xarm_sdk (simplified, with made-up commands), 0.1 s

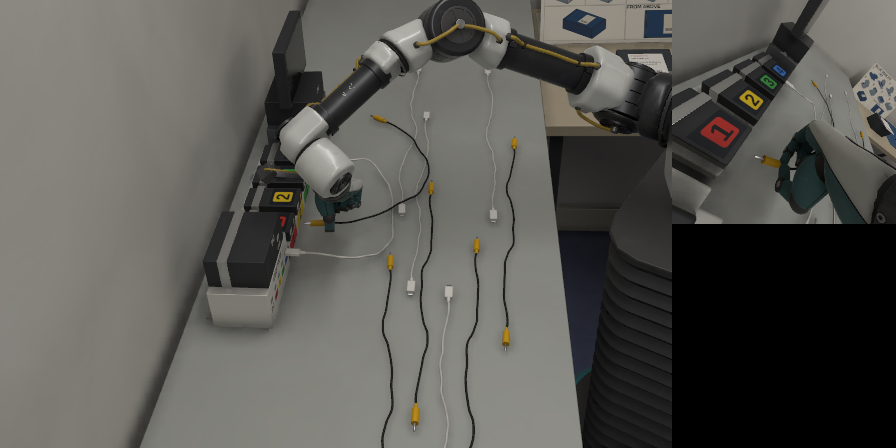R 428 -555 890, 2 -3 -100, -86 -50 0, 0, tips 16 37 106, 20 48 108, 7 45 63, -10 43 55, -22 42 50. Base. Camera 1311 233 1815, -59 -52 -62, -61 79 -8
arm.set_servo_cartesian([427.7, -555.4, 889.8, -180.0, -2.1, -59.9])
arm.set_gripper_position(0)
arm.move_thumb(16.2, 37.1, 105.7)
arm.move_index(19.6, 48.3, 107.8)
arm.move_middle(6.8, 45.0, 62.8)
arm.move_ring(-9.9, 42.9, 55.3)
arm.move_little(-22.4, 42.0, 50.5)
base.move(0.0, 0.0, 0.0)

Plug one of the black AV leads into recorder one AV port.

arm.set_servo_cartesian([427.7, -555.7, 889.3, -179.9, -2.2, -59.8])
arm.set_gripper_position(3)
arm.move_thumb(19.6, 51.6, 97.5)
arm.move_index(23.1, 34.4, 96.3)
arm.move_middle(6.8, 46.0, 60.8)
arm.move_ring(-9.9, 43.9, 54.4)
arm.move_little(-22.2, 42.0, 50.0)
base.move(0.0, 0.1, 0.0)
